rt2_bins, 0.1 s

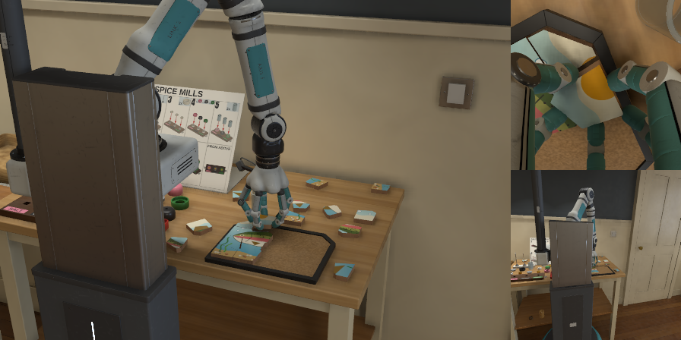R 269 -240 42, -1 1 -100, 21 -98 -1, 51, tips 0 -38 146, 28 -10 146, 20 27 145, -16 23 146, -35 -11 146. Base. Camera -1038 -728 781, 85 34 -40, 37 -93 -1

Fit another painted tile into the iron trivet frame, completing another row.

0 128 128 126 128 128 129 197 128 128 128 128 128 128 128 128 128 128 128 128 128 128 128 128 128 128
